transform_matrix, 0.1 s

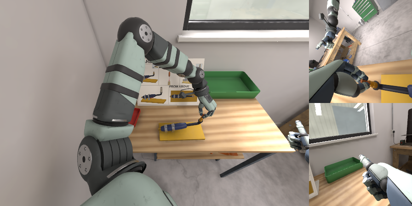R 596 -63 1071, 9 85 -51, 100 -6 7, 0, tips 55 80 67, 19 34 50, 5 31 48, -10 29 45. L 500 184 1009, 2 -1 -100, -14 99 -1, 1, tips 14 -32 104, 20 -47 106, 5 -44 105, -8 -36 47. Base. Head 52 49. Camera 103 61 1487, 41 52 -75, 78 -62 0
right matrix: -0.028 0.995 0.092 0.596 0.515 -0.065 0.855 -0.063 0.857 0.072 -0.511 1.071; gripper: 0.000; thumb: 0.055 0.080 0.067; index: 0.019 0.034 0.050; middle: 0.005 0.031 0.048; ring: -0.010 0.029 0.045
left matrix: -0.989 -0.143 0.019 0.500 -0.143 0.990 -0.006 0.184 -0.018 -0.008 -1.000 1.009; gripper: 0.001; thumb: 0.014 -0.032 0.104; index: 0.020 -0.047 0.106; middle: 0.005 -0.044 0.105; ring: -0.008 -0.036 0.047
base: 0.000 0.000 0.000
head: 0.900 0.850

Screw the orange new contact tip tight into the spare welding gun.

right matrix: -0.028 0.995 0.092 0.597 0.516 -0.064 0.854 -0.063 0.856 0.071 -0.511 1.071; thumb: 0.054 0.080 0.067; index: 0.020 0.037 0.047; middle: 0.004 0.036 0.045; ring: -0.010 0.031 0.041
left matrix: -0.944 0.330 0.014 0.500 0.330 0.944 -0.002 0.184 -0.014 0.003 -1.000 1.009; gripper: 0.000; thumb: 0.013 -0.042 0.100; index: 0.018 -0.040 0.104; middle: 0.005 -0.040 0.103; ring: -0.008 -0.035 0.048
head: 0.898 0.850
